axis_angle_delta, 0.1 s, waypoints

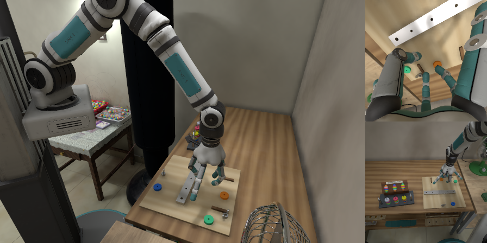R 488 -347 97, 0 1 -100, 82 -58 -1, 43, tips 0 -30 147, 113 -37 129, 17 24 146, -18 24 146, -112 -37 130. Camera 169 -811 612, 38 80 -46, 90 -43 1

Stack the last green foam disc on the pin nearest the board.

position: -2.7 -5.4 -1.8; rotation: -0.49 -0.23 0.84 1.2; gripper: 4.3; thumb: 0.0 0.1 -0.1; index: 0.0 0.0 0.0; middle: 0.0 0.0 0.0; ring: 0.0 0.1 0.0; little: 0.0 0.0 0.0
